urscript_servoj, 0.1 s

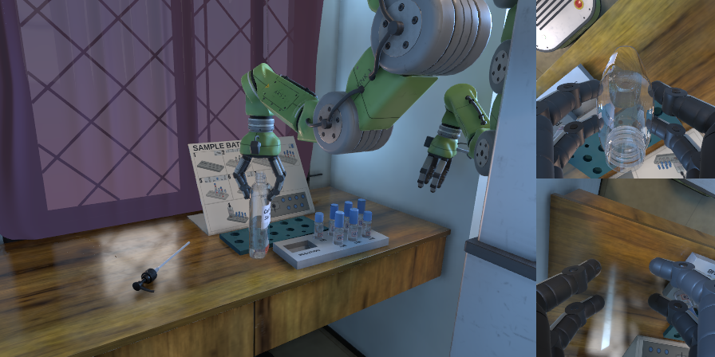R joints 37 -10 7 118 65 -140 -92, 357 -349 921, 18 9 -98, -39 92 1, 41, tips 19 -29 146, 18 29 147, -18 29 146, -18 -29 146. L joints 0 -34 68 73 50 -136 -77, 412 202 953, 0 1 -100, 62 79 1, 38, tips 18 27 146, 18 -27 146, -18 -28 146, -18 28 146. Torso joints 823. Base. Camera -331 592 1206, 85 -47 -25, -48 -88 1
servoj([0.6451, -0.1802, 0.1200, 2.0623, 1.1304, -2.4436, -1.6055]) # right
rq_move(171) # right
set_thumb([0.019, -0.029, 0.146]) # right
set_index([0.018, 0.029, 0.147]) # right
set_middle([-0.018, 0.029, 0.146]) # right
set_ring([-0.018, -0.029, 0.146]) # right
servoj([0.0050, -0.6008, 1.1876, 1.2811, 0.8800, -2.3744, -1.3526]) # left
rq_move(178) # left
set_thumb([0.018, 0.027, 0.146]) # left
set_index([0.018, -0.027, 0.146]) # left
set_middle([-0.018, -0.028, 0.146]) # left
set_ring([-0.018, 0.028, 0.146]) # left
set_torso([0.823])
set_base([0.000, 0.000, 0.0000])

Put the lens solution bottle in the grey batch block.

servoj([0.6459, -0.1858, 0.1301, 2.0540, 1.1261, -2.4370, -1.6115]) # right
rq_move(172) # right
set_thumb([0.019, -0.028, 0.146]) # right
set_index([0.018, 0.028, 0.146]) # right
servoj([-0.1501, -0.5325, 1.1476, 1.2873, 0.9357, -2.4388, -1.4896]) # left
rq_move(208) # left
set_thumb([0.018, 0.006, 0.138]) # left
set_index([0.018, 0.003, 0.134]) # left
set_middle([-0.018, 0.004, 0.133]) # left
set_ring([-0.018, -0.003, 0.134]) # left
set_base([0.000, 0.000, -0.0001])
